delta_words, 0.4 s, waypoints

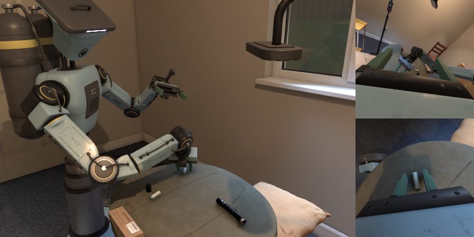R 11 591 1095, 6 86 50, 99 0 -12, 40. L -29 313 1254, 35 7 -93, -88 -32 -36, 110. Camera 610, -1 32 95, 100 3 0

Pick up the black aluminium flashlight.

R left 2 up 19 near 6 tipaway 0
